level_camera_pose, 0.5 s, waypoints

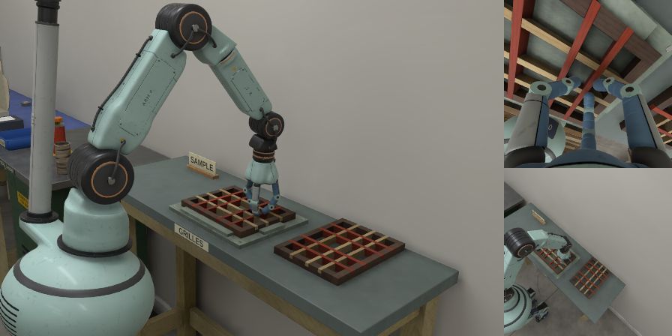R 35 587 1369, -5 100 2, 67 5 -74, 21, tips 0 -21 146, 13 10 145, -14 10 145. Base. Camera 633, 1 32 95, 100 -3 0
R509647592495600502567505426021t500500500i500500500m500500500 B500500500

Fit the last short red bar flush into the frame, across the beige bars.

R505645592492599510565513425027i506500502m496500501 B500501500
